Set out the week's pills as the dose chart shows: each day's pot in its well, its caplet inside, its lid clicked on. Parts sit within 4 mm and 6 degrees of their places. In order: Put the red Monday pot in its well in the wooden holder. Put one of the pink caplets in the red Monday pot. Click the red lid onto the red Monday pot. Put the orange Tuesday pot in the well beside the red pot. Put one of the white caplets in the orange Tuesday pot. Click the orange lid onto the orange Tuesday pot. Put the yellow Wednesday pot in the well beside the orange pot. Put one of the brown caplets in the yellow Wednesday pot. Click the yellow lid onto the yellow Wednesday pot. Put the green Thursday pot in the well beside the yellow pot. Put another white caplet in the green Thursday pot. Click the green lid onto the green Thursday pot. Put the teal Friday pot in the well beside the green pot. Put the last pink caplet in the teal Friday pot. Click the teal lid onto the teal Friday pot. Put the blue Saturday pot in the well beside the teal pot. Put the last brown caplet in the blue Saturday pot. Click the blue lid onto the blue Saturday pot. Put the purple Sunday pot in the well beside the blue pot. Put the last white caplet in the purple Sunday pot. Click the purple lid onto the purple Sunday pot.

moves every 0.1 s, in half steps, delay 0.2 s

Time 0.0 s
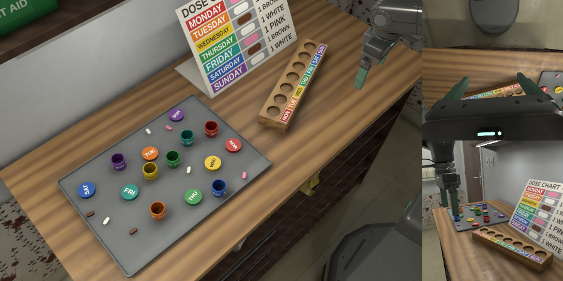C555 R601698443500600500434500424110e653598379

hold
B501503499
B504511497
R499500498 B509522495
B514534492
B517543490
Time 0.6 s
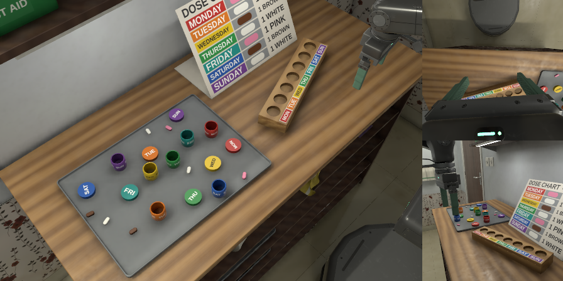C555 R596698441500600500434500425110e649598377

B520550488
B522556486
B524560485
B525561485
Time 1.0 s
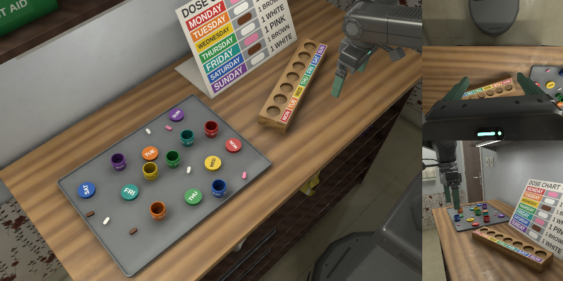C555 R580698434500600500431500427110e630598368

B525560485
B523558486
B521553487
B518546489
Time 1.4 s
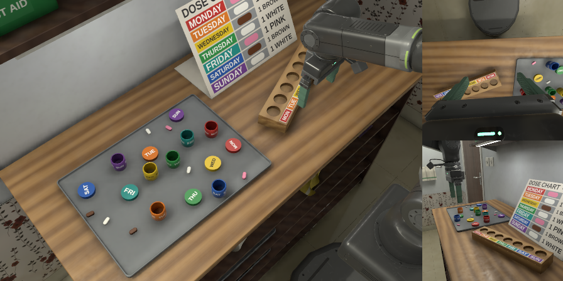C555 R558699426500600500428500430110e605598357

B515537491
B511528493
B507517496
hold
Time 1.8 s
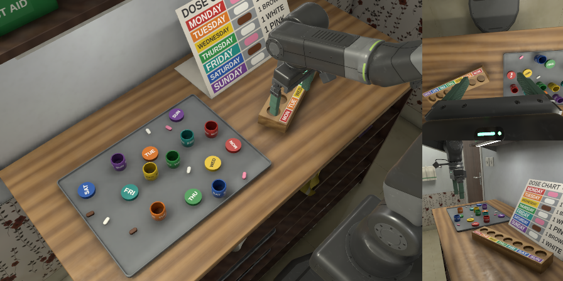C555 R544699420500600500426500433110e589598351

hold
hold
hold
hold
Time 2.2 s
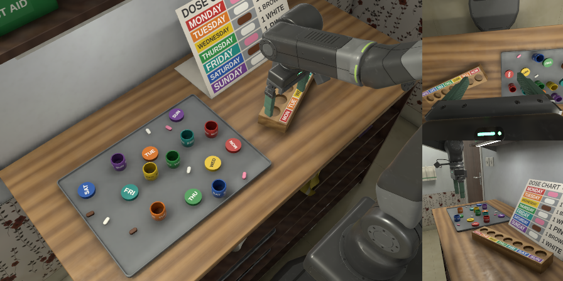C555 R543698420500600500426500433110e587598351

hold
hold
R490508503500484500460
R478514507500470500460
R470518511500464500460
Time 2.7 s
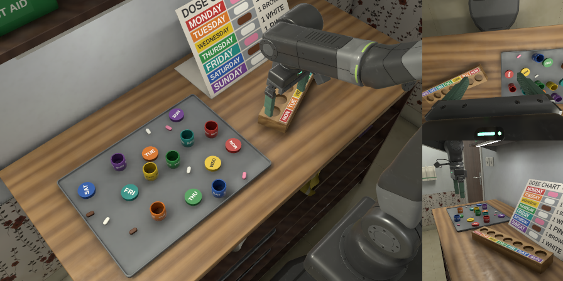C555 R543699420500600500427500432110e587598351

R470518511500462500500
R471518508500462500460
R471518508501462502500
R472518510501462502500
